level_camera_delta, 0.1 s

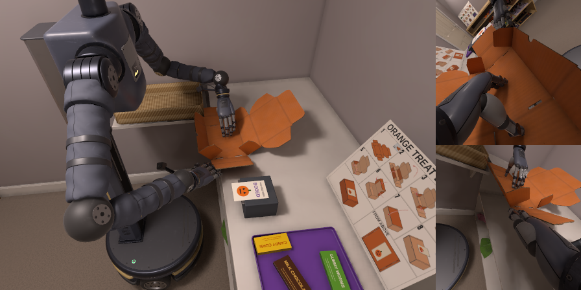R -103 807 665, -10 98 17, 55 -9 83, 29, tips 55 104 75, 26 143 97, 4 152 104, -18 145 97, -39 123 85. L 0 787 1000, 5 100 -3, -11 3 99, 96, tips 15 13 122, 21 -106 124, 4 -106 125, -12 -107 121, -28 -104 102. Base. Camera 1602, -2 67 74, 100 3 0

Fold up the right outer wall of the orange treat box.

R515485499498482494501t500500500i500500500m500502497r500500500 L497512503501500502493t501496501i500500500m500510502r500499500l500499499 B500500500
